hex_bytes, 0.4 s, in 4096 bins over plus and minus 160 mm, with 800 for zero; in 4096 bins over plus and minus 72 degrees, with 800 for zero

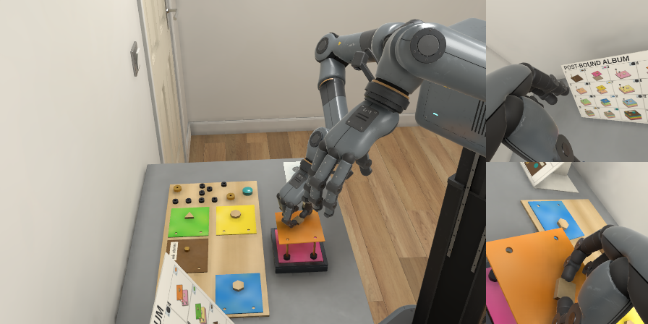R 116 910 1015, 1 100 -3, -83 0 -56, 9, tips 17 26 108, 25 59 110, 6 45 63, -14 43 56. L 139 491 635, 0 100 0, 79 0 61, 96, tips 17 13 122, 29 -106 123, 6 -107 125, -18 -107 121. Base. Camera 1858, -2 58 82, 100 3 0

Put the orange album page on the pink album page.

7FE80083C800800800FFF800800800800800800800800800800800800800800800800800800000800800800800800800800800800800800800800800800
